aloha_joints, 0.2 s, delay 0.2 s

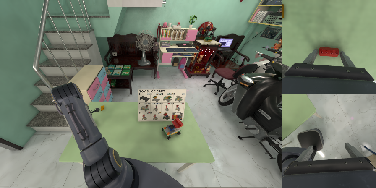R joints 10 -17 -27 115 -25 69 -24, 221 -440 1015, 0 0 -100, -10 -99 -1, 110. L joints 52 40 -15 90 1 34 -100, 273 602 739, 0 -1 -100, -59 -80 0, 78. Torso joints 486. Base. Camera 47 35 1506, 67 30 -68, 40 -91 0
[0.903, 0.693, -0.269, 1.570, 0.024, 0.587, -1.741, 0.71, 0.172, -0.290, -0.466, 2.004, -0.431, 1.212, -0.415, 1.00, 0.486, 0.000, 0.000, 0.000]

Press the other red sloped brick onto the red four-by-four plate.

[0.902, 0.694, -0.270, 1.567, 0.024, 0.590, -1.740, 0.47, 0.172, -0.290, -0.466, 2.004, -0.431, 1.212, -0.415, 1.00, 0.486, 0.000, 0.000, 0.000]
